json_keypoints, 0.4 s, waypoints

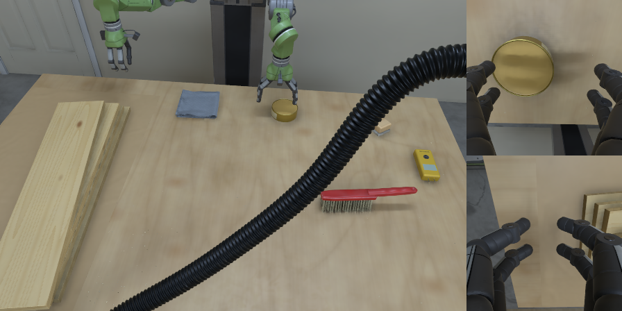R 551 -382 1014, 0 0 -100, 100 1 0, 31, tips 19 -23 147, 18 23 147, -18 23 146, -18 -23 147. L 603 215 945, 0 0 -100, 0 -100 0, 116, tips 19 66 146, 18 -66 147, -18 -66 147, -18 66 147. Camera 1725 173 1784, -69 -8 -72, -11 99 0
{"right": {"points": [550.2, -381.8, 1133.7, 525.2, -381.9, 1013.6, 575.8, -381.3, 1013.7], "thumb": [18.8, -23.4, 146.7], "index": [18.4, 23.2, 147.1], "middle": [-18.4, 23.4, 146.4], "ring": [-18.4, -23.3, 146.8]}, "left": {"points": [603.1, 214.7, 1065.2, 602.7, 146.7, 945.1, 602.7, 282.9, 945.2], "thumb": [18.6, 66.4, 146.2], "index": [18.4, -65.8, 147.1], "middle": [-18.4, -66.1, 146.7], "ring": [-18.4, 65.9, 146.7]}}

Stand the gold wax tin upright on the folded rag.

{"right": {"points": [550.4, -381.7, 1133.6, 525.4, -382.0, 1013.6, 575.8, -381.4, 1013.7], "thumb": [18.8, -23.3, 147.5], "index": [18.4, 23.5, 146.3], "middle": [-18.4, 23.4, 146.8], "ring": [-18.4, -23.5, 146.7]}, "left": {"points": [597.2, 249.3, 1058.0, 596.9, 181.0, 937.8, 597.0, 317.9, 938.1], "thumb": [18.6, 67.2, 145.9], "index": [18.4, -66.3, 147.0], "middle": [-18.4, -66.3, 147.1], "ring": [-18.4, 65.9, 147.1]}}
